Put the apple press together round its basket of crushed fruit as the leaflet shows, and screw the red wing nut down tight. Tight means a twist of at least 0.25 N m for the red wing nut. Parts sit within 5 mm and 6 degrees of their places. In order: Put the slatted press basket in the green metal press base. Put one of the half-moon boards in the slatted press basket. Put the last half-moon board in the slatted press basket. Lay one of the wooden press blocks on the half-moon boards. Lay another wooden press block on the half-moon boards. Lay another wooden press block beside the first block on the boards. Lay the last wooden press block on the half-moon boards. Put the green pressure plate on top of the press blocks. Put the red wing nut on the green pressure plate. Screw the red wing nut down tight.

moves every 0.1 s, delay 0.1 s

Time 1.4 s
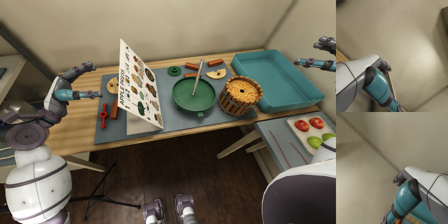C559 R629569354440511579578488561119t521486652i530630654m506630655e613640210 L432585334590499544544510411119t521513652i530370654m506370654e418649191 E490559

hold
E508493
E530476
E561451
E595425
E624402
E644387
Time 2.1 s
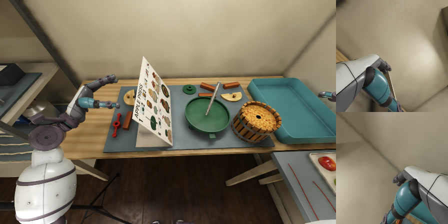C550 R650572325456511589588488545119t521486652i530630654m506630655e606643187 L453587344597499526526510404119t521513652i530370654m506370654e412652206 E501550

E652380
E647383
E631396
E605417
E570445
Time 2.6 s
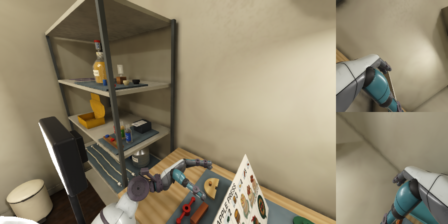C516 R674584195529511595595488472119t521486652i530630654m506630655e548656124 L543600343588499453453510412119t521513652i530370654m506370654e419665271 E544516

hold
hold
hold
hold
hold
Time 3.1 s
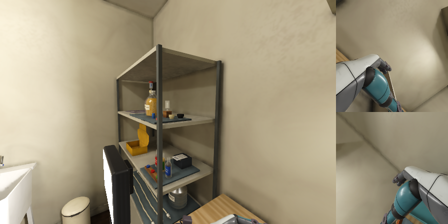C505 R661589154551511585586488450119t521486652i530630654m506630655e521660116 L570604330574499433433510426119t521513652i530370654m506370654e432669290 E558505

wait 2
E491509
E467532
E434565
E400598
E375622
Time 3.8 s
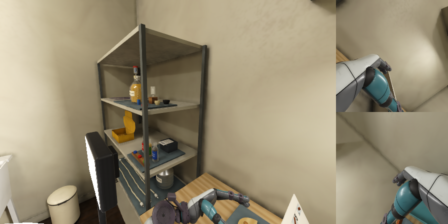C514 R670585179537511592592488464119t521486652i530630654m506630655e538657120 L554601339584499445446510417119t521513652i530370654m506370654e423666278 E549514

E364633
E369628
E390608
E423576
hold
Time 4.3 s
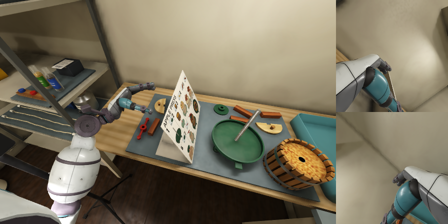C550 R665572295474511596595488527119t521486652i530630654m506630655e596643168 L476587351600499507507510401119t521513652i530370654m506370654e409652224 E512550

hold
hold
hold
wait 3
R500501500 L500501500
R500502500e496497499 L500502500e502496497
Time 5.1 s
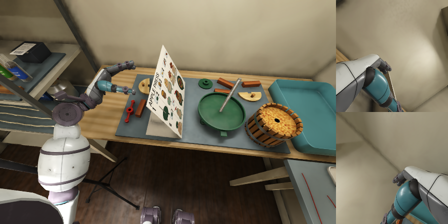C556 R658570313464511593592488537119t521486652i530630654m506630655e602641179 L464585349598499517517510402119t521513652i530370654m506370654e410650216 E506556

Re493493498 Le504491494
Re490490497 L500501500e506486492
R500502500e488488497 Le507484490
Re487486496 Le508482489
Re486484497 Le508480489
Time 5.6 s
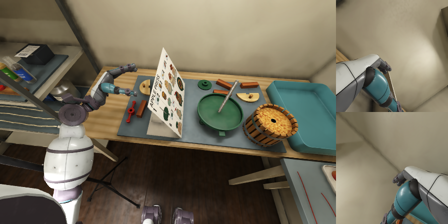C556 R658576316464511593592487537119t521486652i530630654m506630655e598644181 L464592352598498517517510402119t521513652i530370654m506370654e412652216 E506556

Re486484497 Le508480490
R500501500e488485498 L500501500e508481492
R500501500e490487498 L500501500e507484493
R500499499e492490499 L500499500e505487495
Re495493500 L500499500e502491497
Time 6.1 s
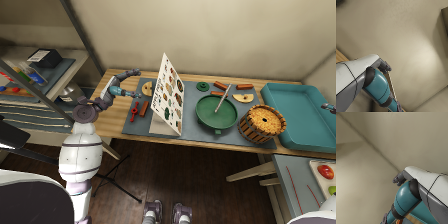C556 R659589325464511593592487537119t521486652i530630654m506630655e593649189 L465604361598498517517510402119t521513652i530370654m506370654e418654220 E506556

R500499500 Le501495499
hold
R500499500
hold
hold
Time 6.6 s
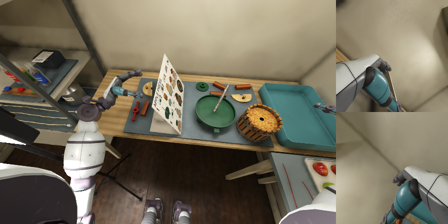C556 R659592328464512593592488537119t521486652i530630654m506630655e591650192 L465608364598499517517510402119t521513652i530370654m506370654e419655222 E506556

hold
hold
R499500501 L499499501 B500499500
R498500502 L498499501 B499498500
R497500503 L497500501 B499497499
R496499503 L496500501 B498496499
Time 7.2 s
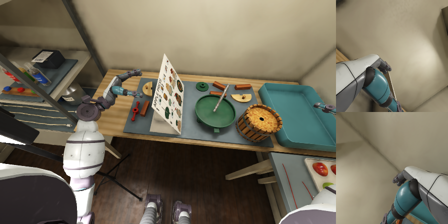C556 R659592328464512593592488537119t521486652i530630654m506630655e591650192 L465607364598498517517510402119t521513652i530370654m506370654e419655223 E506556

R495499503 L494499502 B498495499
R494499504 L493499503 B498495499
R493500505 L492499503500499500500 B498494498
R491500507500499500500 L491500504 B497493498
R490500507 L490500504 B496491498
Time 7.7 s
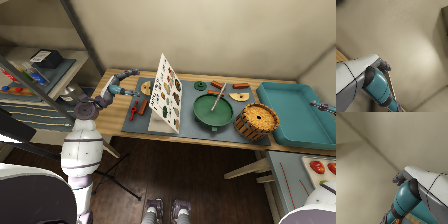C556 R656592330464511593592488537119t521486652i530630654m506630655e589651194 L461607365598498518518510402119t521513652i530370654m506370654e417655224 E506556

R490499506 L490499504 B496490498
R490499506 L489500504 B496490498
R489500508500499500500 L488500505500499500500 B496490497
R487500510 L486500506 B495489497
R486499510 L486500506 B495488497
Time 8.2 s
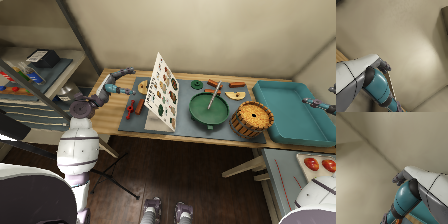C556 R650592334463511592592488538119t521486652i530630654m506630655e586653197 L456607367598498519519510402119t521513652i530370654m506370654e414654225 E506556

R486500509 L486500505 B495487497
R485500510500499500500 L485500505500499500500 B494486497
R485500511 L483499506 B494486497
R484499511500499500500 L483500507 B494486497
R483500511 L482500507500499500500 B494485496
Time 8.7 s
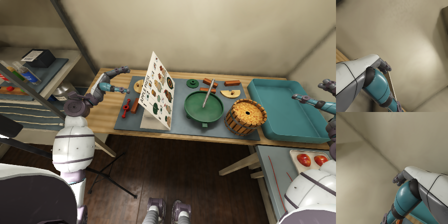C556 R643592339462512592591488539119t521486652i530630654m506630655e582655202 L448607370598498520520510402119t521513652i530370654m506370654e411653228 E506556

R482500512500499500500 L482501507 B494484496
R482500512 L482500506 B494484496
R483499511 L482499506500499500500 B493484496
R482500512500499500500 L481500507 B493484496
R481500511 L480500507 B493484497
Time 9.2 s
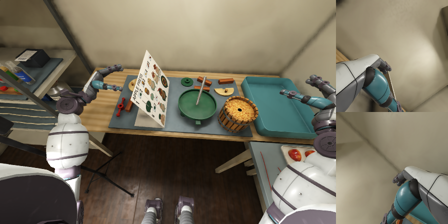C556 R633592345461511592591488540119t521486652i530630654m506630655e576657208 L438607373598498521521510403119t521513652i530370654m506370654e407652231 E506556

R481500512500499500500 L480499507500499501500 B493484497
R481500513500499500500 L480500507 B493483496
R481499512 L481500507500499500500 B493483496
R482500511500499500500 L481500507 B493483496
R481500512 L480500507500499500500 B493483496
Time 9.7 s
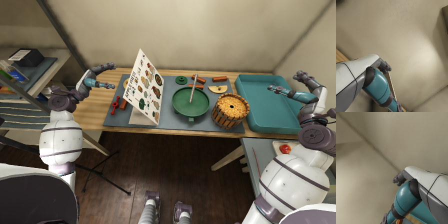C556 R624592351460511591590488541119t521486652i530630654m506630655e569658213 L428607377598499522522510403119t521513652i530370654m506370654e403650234 E506556

R481499512500499500500 L480500507 B494484496
R481500512500499500500 L481500506500499500500 B494484496
R482500512 L481501506 B494484496
R483500511500499500500 L481500506500499500500 B493484496
R483499510 L483499506500499500500 B493485497
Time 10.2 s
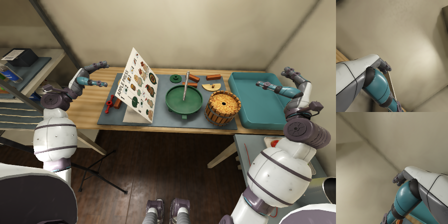C556 R614592357459511590590488543119t521486652i530630654m506630655e562659219 L418607380597498523523510403119t521513652i530370654m506370654e400648238 E506556

R483500509 L483500505 B494486497
R482500510500499500500 L483500505500499500500 B494486497
R484500510 L483501506 B494486496
R485500510 L484500506 B495487497
R487500508500499500500 L485500504500499500500 B495487497
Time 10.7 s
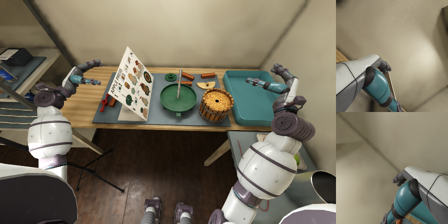C556 R605592362457511590589488544119t521486652i530630654m506630655e555659224 L409607383597498525525510404119t521513652i530370654m506370654e397646241 E506556

R486500508 L486500504 B495488497
R487500507 L487501504 B495489497
R488499507 L488499504 B496490498
R488500507 L488500504500499501500 B496490498
R489500506500499500500 L489501504 B497491498
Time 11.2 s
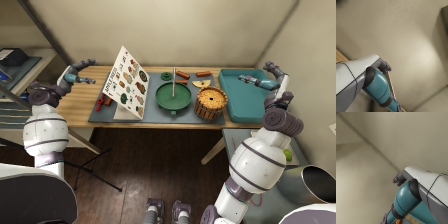C556 R598592366457511589589488545119t521486652i530630654m506630655e549659227 L401607385597498525525510404119t521513652i530370654m506370654e394645244 E506556

R491500505 L491500503 B497492498
R493500505 L492499502 B497493498
R493500504 L492500502 B497494498
R493499503 L493500502 B498495499
R494499503 L495500502 B498496499
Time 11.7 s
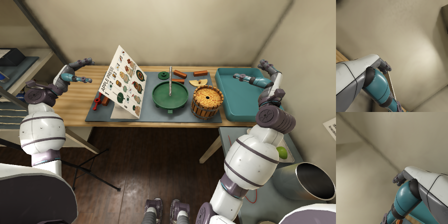C556 R593592369456511589588488545119t521486652i530630654m506630655e545658229 L396607387597499526526510404119t521513652i530370654m506370654e392644246 E506556

R496500503 L496500501500499500500 B499497499
B499498499
R499500500 L499501500
R499500500 L499500501
hold
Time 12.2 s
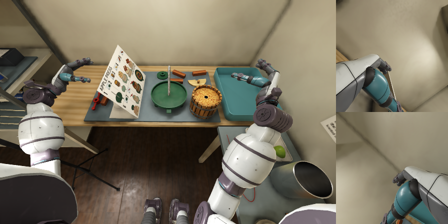C556 R591592370456511589588488545119t521486652i530630654m506630655e544658230 L395607387596499527527510404119t521513652i530370654m506370654e391643246 E506556

hold
hold
hold
R500488500e516501501
R500474500e535501504
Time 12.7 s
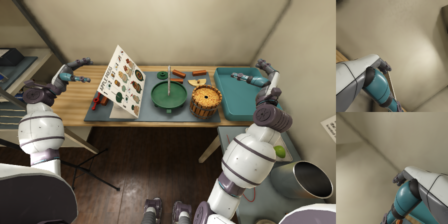C556 R591591370456511589588488545119t521486652i530630654m506630655e544658230 L394607387596499527527510404119t521513652i530370654m506370654e391643247 E506556

R501460499e552500510
R501453499e563496516
R501447499e572491522
R501445499e574484526
R501446500e558482535
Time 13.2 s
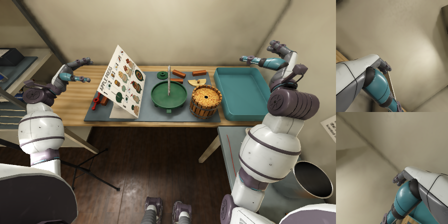C556 R592568370456511589589488545119t521486652i530630654m506630655e570657236 L394607387596499527527510404119t521513652i530370654m506370654e391643247 E506556

R501445500e537480545
R500447500e525479550
R499451499
R500462499
R501472499
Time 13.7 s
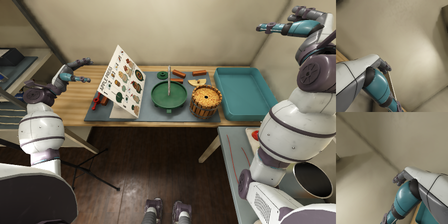C556 R592542369456511589589488545119t521486652i530630654m506630655e590647259 L395607387596499527527510404119t521513652i530370654m506370654e392643247 E506556

R501485500
hold
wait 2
R499499500
R496498501500499499500
R491497503500497498500
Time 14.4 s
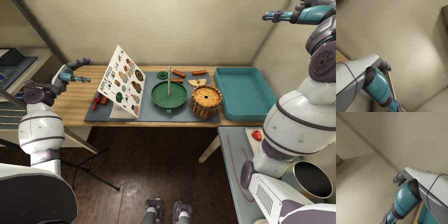C556 R592536369456511589588488545119t521486652i530630654m506630655e593642267 L395607387596499527527510404119t521513652i530370654m506370654e392643247 E506556

R485495506500495496500
R478492508500493494500
R471489510501491492500e506491514
R464487511501490490500e505489517
R458486511501488489500e507487519
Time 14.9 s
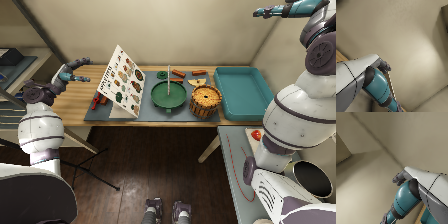C556 R582533372449515585582480553119t521486652i530630654m506630655e595639271 L394607387596499527527510404119t521513652i530370654m506370654e391643247 E506556

R453484509502486487500e509483521
R449486508502485485500e510482523
R444486507503484483500e511479525
R440487505503482482500e512476526
R438489502503481481500
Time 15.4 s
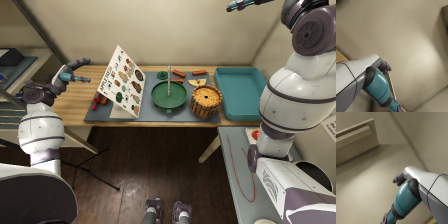C556 R557526376435527571560460570119t521486652i530630654m506630655e599630283 L395607387596499527527510404119t521513652i530370654m506370654e391643247 E506556

R438491500504481480500
R437494497505481478500
R439498494505481477500
R441502491505480477500e514464524
R445506490505480477500e515462523
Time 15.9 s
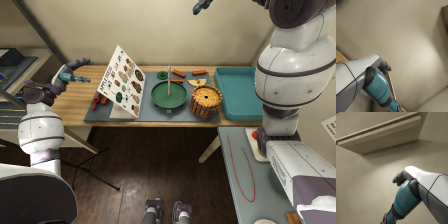C556 R524523375430550552515440579119t521486652i530630654m506630654e605614297 L395607387596499527527510404119t521513652i530370654m506370654e391643247 E506556

R449509489505481477500e515461522
R454513488505481477500e514460520
R460516488505481478500e514459518
R466518489505482479500e514459515
R472521490504483479500e514460513
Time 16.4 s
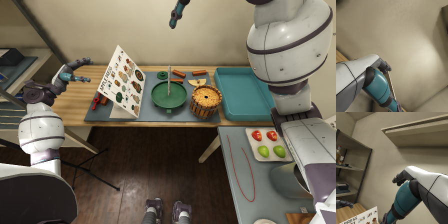C556 R499530369442573536464438569119t521486652i530630654m506630654e612594309 L395607387596499527527510404119t521513652i530370654m506370654e392643247 E506556

R478520491504484480500e513459511
R484522492503485481500e513460509
R489522494502486483500e512462507
R493520495502487484500e512463505
R497519497502488485500e511465503
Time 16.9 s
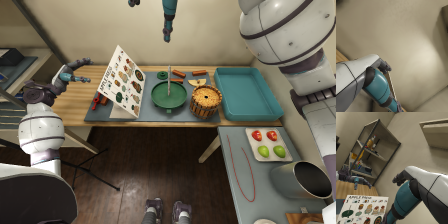C556 R488542364462588528427453550119t521486652i530630654m506630654e618573314 L395607387596499527527510404119t521513652i530370654m506370654e392643247 E506556

R501518498501489487500e510467502
R504517500500491488500e510470501
R505515500500492489500e508472500
R506512501501493491500e507474499
R506510501500494492500e507478498
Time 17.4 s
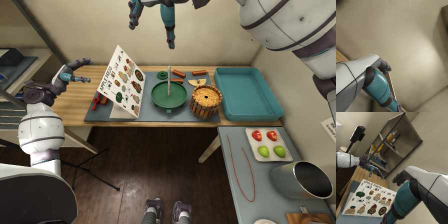C556 R489551363480595525410471534119t521486652i530630654m506630654e623557315 L395607387596499527527510404119t521513652i530370654m506370654e392643247 E506556

R507510501500495494500e505482499
R506506501500496495500e505484499
R505506502499497496500e504488499
R504503501500497497500e502490499
R503502500500498498500e502493499
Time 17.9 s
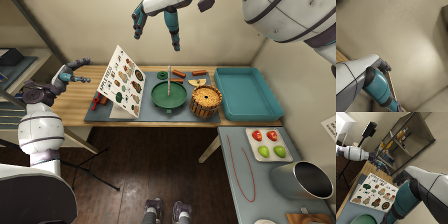C556 R493556363488596525405482526119t521486652i530630654m506630654e626547315 L394607387596499527527510404119t521513652i530370654m506370654e391643246 E506556

Re501497499
hold
hold
hold
hold
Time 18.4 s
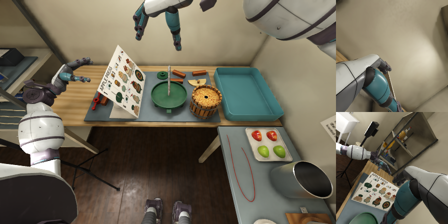C556 R494556364489596524404483524119t521486652i530630654m506630654e627546314 L394607387596499527527510404119t521513652i530370654m506370654e392643247 E506556

R500500500
R503502501500500499500
R507506502499499497500e504493497
R513510504498499496500e508487495
R519513506497499495500e511482492
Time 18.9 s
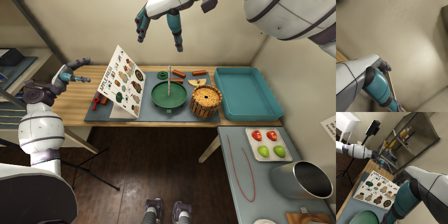C556 R496558364492597524404486523119t521486652i530630654m506630654e627545314 L395607388596499527527510404119t521513652i530370654m506370654e392643247 E506556

R527517507496498493500e514480489
R533516508496498493500e516475485
R539518509495499493500e518473482
R546519510495500493500e520473479
R552517510494500494500e521471476
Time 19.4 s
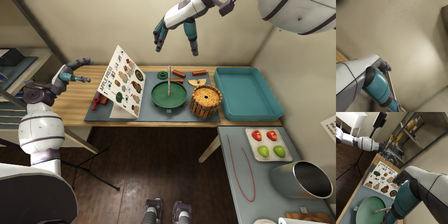C556 R512567368502599517402499522119t521486652i530630654m506630654e635534307 L395607388596499527527510404119t521513652i530370654m506370654e392643247 E506556

R557515510494501495500e521471474
R560513509494502497500e521472471
R561511508494503498500e521474469
R562507506495503500500e519477469
R561506504495504501500e518481469
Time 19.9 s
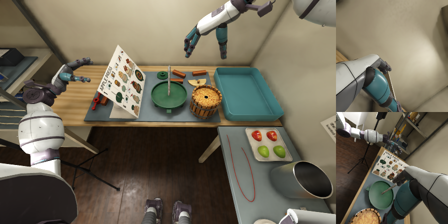C556 R543574373508599507403507524119t521486652i530630654m506630654e647520293 L394607388596499527527510404119t521513652i530370654m506370654e392643247 E506556

R558505503496505502500e516483470
R553503502497505502500e514485472
R548503501498504503500e512489475
R542502500499504503500e511493477
R534500499499504503500e509494480
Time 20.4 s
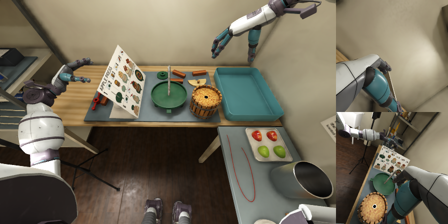C556 R570576373503600501405503530119t521486652i530630654m506630654e655512277 L394607387596499527527510404119t521513652i530370654m506370654e391643246 E506556

R526502499499503502500e506494485
R518501500500502501500e504497490
R509500500e502498495
R503500500
hold
